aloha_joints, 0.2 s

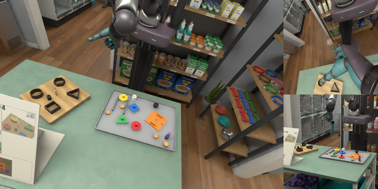R joints 13 42 28 90 -41 96 -116, 462 -96 286, 10 -79 -60, -91 16 -37, 72, tips 15 -12 123, 15 106 124, 6 44 75, -10 40 67, -22 38 61. Torso joints 831. Base. Camera 997 253 633, -69 -11 -72, -36 91 21
[0.228, 0.727, 0.495, 1.568, -0.717, 1.679, -2.032, 0.75, 0.015, -0.012, 0.123, 0.015, 0.106, 0.124, 0.006, 0.044, 0.075, -0.010, 0.040, 0.067, -0.022, 0.038, 0.061, 0.831, 0.000, 0.000, 0.000]

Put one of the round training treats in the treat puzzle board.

[0.223, 0.728, 0.496, 1.573, -0.711, 1.663, -2.009, 0.75, 0.015, -0.012, 0.123, 0.016, 0.106, 0.124, 0.006, 0.044, 0.075, -0.010, 0.040, 0.067, -0.022, 0.038, 0.059, 0.831, 0.000, 0.000, 0.000]
